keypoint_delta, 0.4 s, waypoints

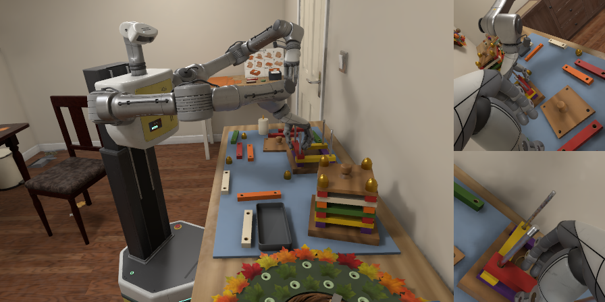R 236 474 1038, 0 100 0, 100 0 -1, 30, tips 15 27 134, 25 73 135, 7 74 135, -11 74 132. L 261 298 1344, 0 100 0, 23 0 97, 31, tips 15 -27 134, 25 -74 136, 7 -74 135, -12 -75 131. Base. Camera 558, -3 42 91, 100 8 0

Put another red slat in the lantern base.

R489390488504501501495501500t500500500i500499500m500500500r500500500 L500500500501500505498500496t500501500i500499500m500499500r500499500 B500500500
